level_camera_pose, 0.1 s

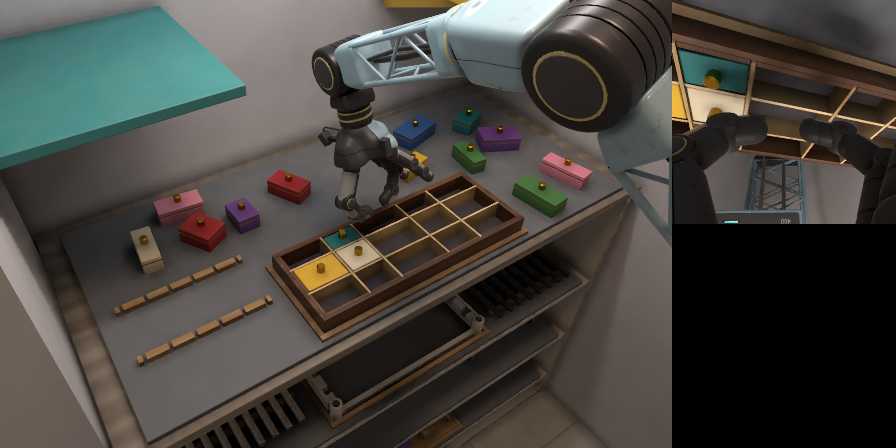R 79 696 812, 23 95 -20, 69 -2 72, 27, tips 0 -27 158, 30 120 161, 0 24 160, -30 124 157. Camera 793, 0 67 74, 100 0 0
R520674453523595480569498572027t500500500i500500500m500500500r500500500

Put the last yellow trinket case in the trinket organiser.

R525674465528595487549498587028t500501499i500505495
